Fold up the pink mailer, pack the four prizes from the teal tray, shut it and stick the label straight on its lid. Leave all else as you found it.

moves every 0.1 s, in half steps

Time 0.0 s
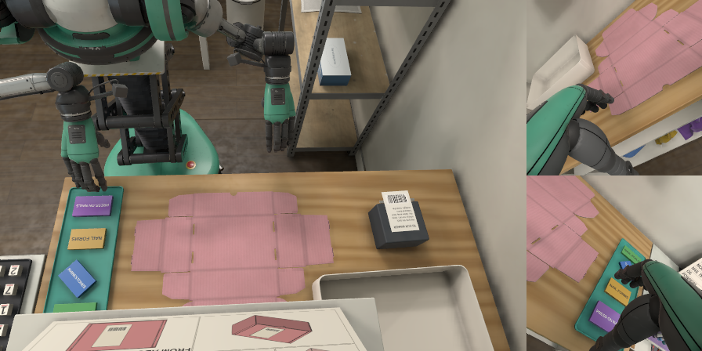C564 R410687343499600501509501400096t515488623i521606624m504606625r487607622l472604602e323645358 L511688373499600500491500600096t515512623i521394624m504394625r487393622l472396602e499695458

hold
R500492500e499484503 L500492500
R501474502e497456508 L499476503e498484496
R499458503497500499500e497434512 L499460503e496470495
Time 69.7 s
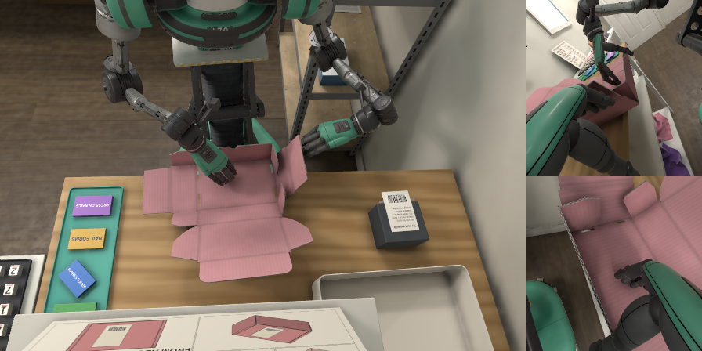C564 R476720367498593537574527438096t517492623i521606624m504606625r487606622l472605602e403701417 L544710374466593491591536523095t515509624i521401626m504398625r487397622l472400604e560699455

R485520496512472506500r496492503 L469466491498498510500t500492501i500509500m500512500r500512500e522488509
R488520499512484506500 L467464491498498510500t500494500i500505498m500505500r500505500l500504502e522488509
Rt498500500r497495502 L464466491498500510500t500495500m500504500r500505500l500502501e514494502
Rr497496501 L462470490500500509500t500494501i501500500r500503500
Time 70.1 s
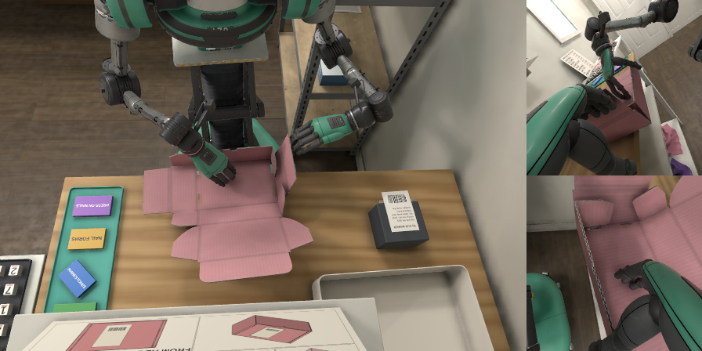C564 R475720365494593537580527446096t517492623i521606624m504606625r486604623l472605602e402700413 L536702372459591490588542523077t515500624i521408625m504408625r488406622l472406607e565696456

Rr497497501 L457476490504500509500t500483501i500507501m500505500
Rt498501500r498497501 L454482487510500506500t500499500i500501500m500499500
Rr498498501 L452492488514494506500i500499500m500498500
Rt497501500 L452502492516482510500
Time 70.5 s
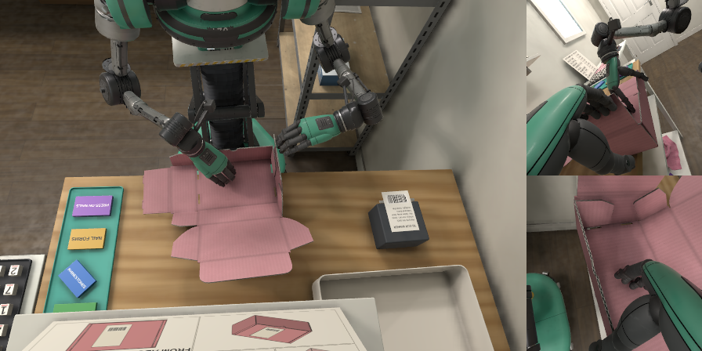C564 R475720365494593537579527446096t516492623i521606624m504606625r487604622l472605602e402700413 L526699371455589495584544530071t515496625i521410625m504409625r488408622l472407608e563697453

Rr498499501 L452510497519474515500t500507499i500494500m500494500r500497500l500497499
L455514499518468520500t500507500i500490500m500494500r500494500l500495498
Rr498500500 L461518501517464525500i500489499
L467522505512462530500i500491499
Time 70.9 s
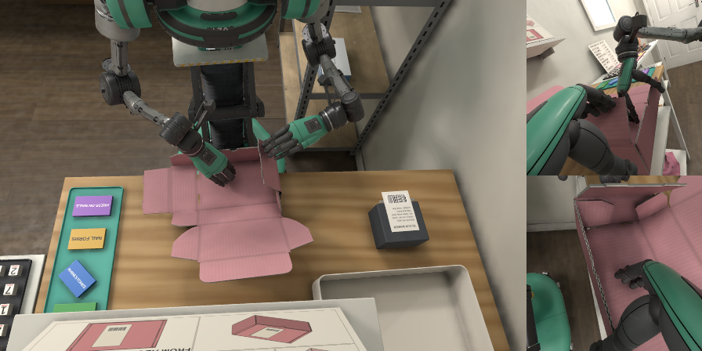C564 R475720365494593537579527445096t515492623i521606624m504606625r487605622l472605602e402700413 L517702371442581494566552555086t515503625i521402626m504403625r487402622l472402606e554700461

L471524505508462531500t500497500i500502500m500504500r500504500l500503501e433502572
Rr497500501 L472522502504462531500t500496500i500505500m500504500r500504500e450490575
R499500498500500500500r497501501 L499500498500500500500t500496500i500505500m500505500r500505500
Lt500496500i500504500m500505500r500504500l500502501
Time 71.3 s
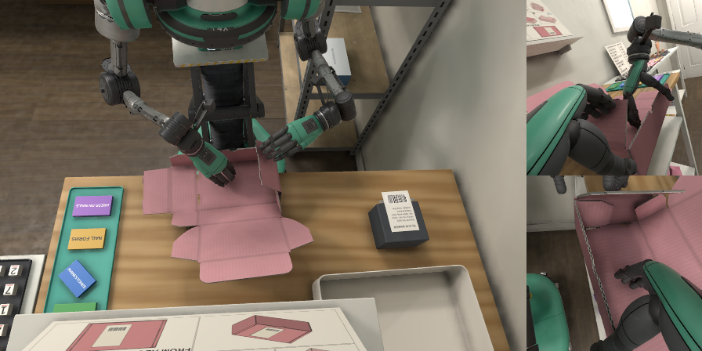C564 R475720365494593535579526445096t514492623i521606624m504606625r486606623l472605602e402700414 L514703371436576489556556561078t515499625i521404625m504407625r488407622l472406607e547701467

Li500505500
Rr501501499 Lt500497500i500503500m500501500
Rr502501499 Lt500496500i500504500m500501500
Rt500501500 Lt500495500i500504500m500502500
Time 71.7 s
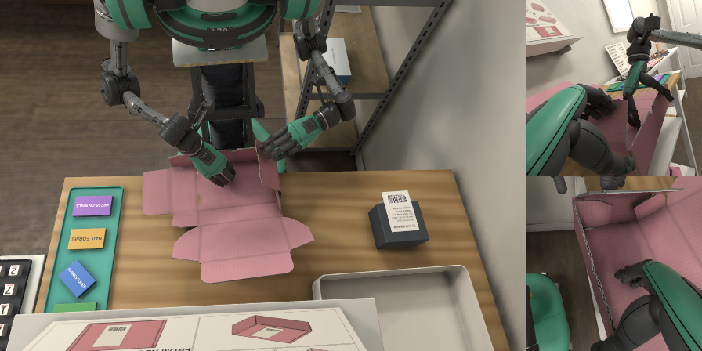C564 R475720365494593536579527445096t514492623i521606624m504606625r487607622l472605602e402700413 L514703371436576489556556561070t516494625i521408625m504410625r488409622l472407608e547701468

Rt501500500 Lt499501500i500503500m499500500
Lm500499500
Rr501500500 Li500502500m500499500
Rt501498501
Rt500497501 Li500502501
Rt500497500 Li500502501
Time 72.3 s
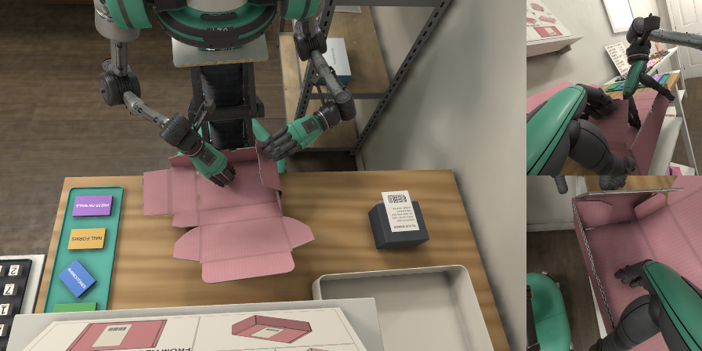C564 R475720365494593537579527445096t515488623i521606624m504606625r488607621l472605602e402700413 L514703371436576489556556561072t515497625i521409625m504410625r488409622l472407608e547701468

hold
hold
R500504500 Li500503500
R500508500
R500510500
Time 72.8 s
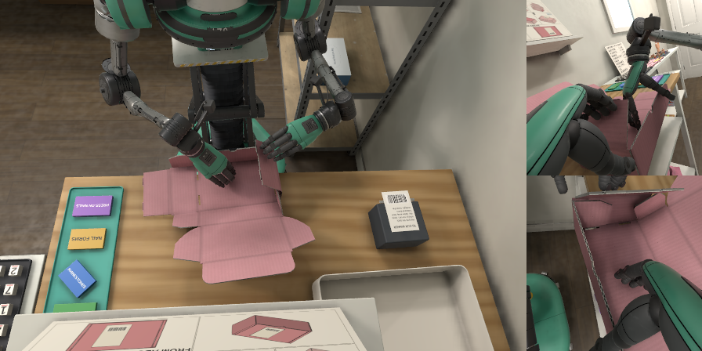C564 R475721365494593536579526445096t516486623i521606624m504606625r488606621l472605602e402700413 L514703371436576489556556561072t515497625i521410626m504410625r488409622l472407608e547701467

hold
R499508503t499503501r499501500
hold
Rr499502500
R503508501 L503502501i500501500 B500499500
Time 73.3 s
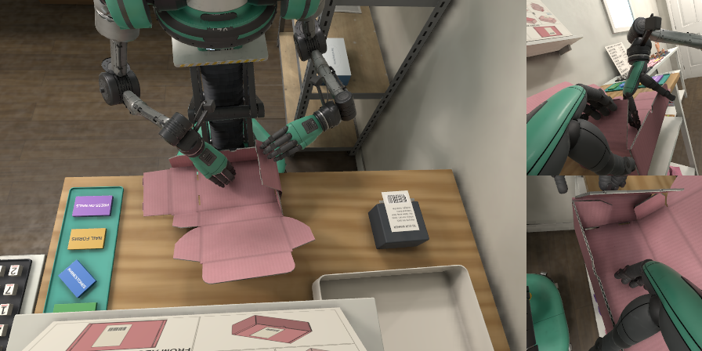C564 R475721365494593536579526445096t516487623i521606624m504606625r488606622l472605602e402700414 L514703371436576489556556561072t515497625i521410626m504410625r488409622l472407608e547701467

R507508501t498503501r498502500 L507500501 B500497500
R511508504 L512500501 B500494500
R515508504t499503501 L514500502 B500492500
R520508504t499503501 L519500502 B500490500
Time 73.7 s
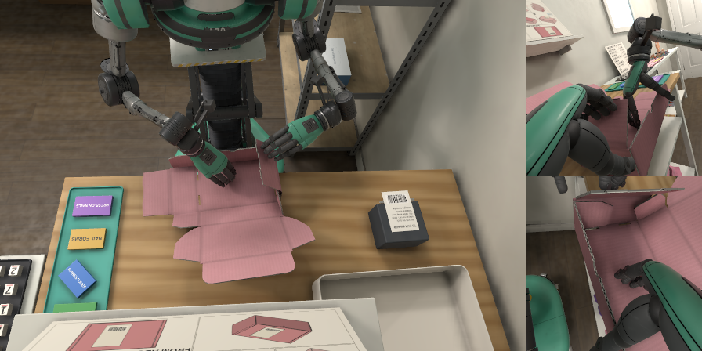C564 R475721365494593535579526445096t515488623i521606624m504606625r487606622l472605602e401700413 L515703371436576489556556561072t515497625i521410625m504410625r488409622l472407608e546701467

R523508502 L522502500 B499488500
R528508502 L525502501 B499486499
R529508504t500502501r499503499 L528500502 B500485499
R529508504 L529500504i501500500 B500485500
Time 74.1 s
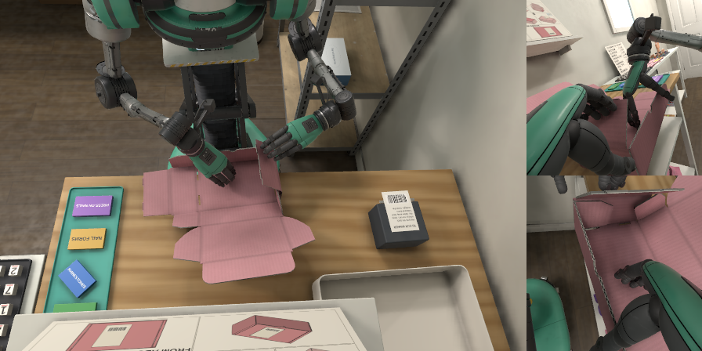C564 R475721365494593536579526445096t515489623i521606624m504606625r488607622l472605602e399701411 L515703371436576490556556561071t515497625i521411625m504410625r488409622l472407608e542700467

R530508503 L529502501 B500485500
R529508504 L528502502 B500486500
R527508505t499500500 L528500502 B500486500
R526508503 L525500501i500499500 B499487500
